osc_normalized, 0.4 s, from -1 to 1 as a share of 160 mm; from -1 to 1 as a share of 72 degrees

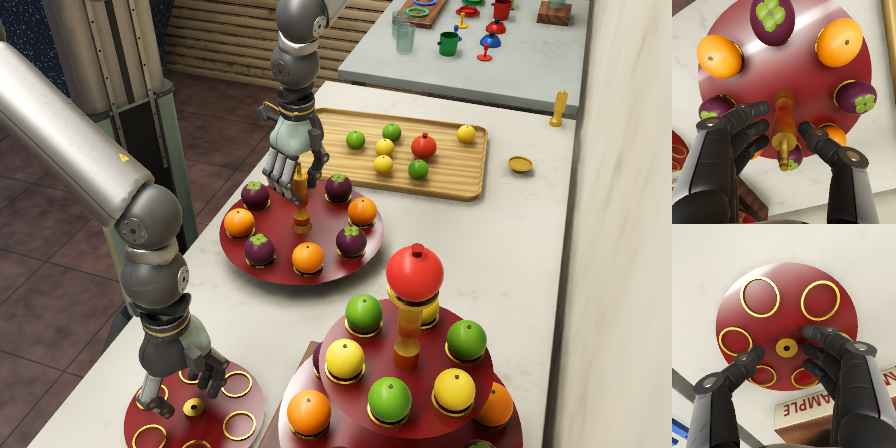R 604 -333 846, 0 0 -100, -5 100 0, 43, tips 0 -32 145, 23 29 146, 0 29 146, -23 29 146. L 448 38 941, 0 -1 -100, 5 100 -1, 33, tips 0 26 145, 23 -24 146, 0 -25 147, -23 -24 147. Base. Camera 1129 -557 1585, -55 55 -63, 71 70 0

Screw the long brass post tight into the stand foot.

[0.000, 0.000, 0.000, 0.000, 0.000, 0.000, 0.32, 0.000, 0.000, 0.000, 0.000, 0.000, 0.000, 0.000, 0.000, 0.000, 0.000, 0.000, 0.000, -0.010, 0.007, 0.001, 0.002, 0.006, 0.666, 0.48, 0.000, 0.000, 0.000, 0.000, 0.000, 0.000, 0.000, 0.000, 0.000, 0.000, 0.000, 0.000, 0.000, 0.000, 0.000]
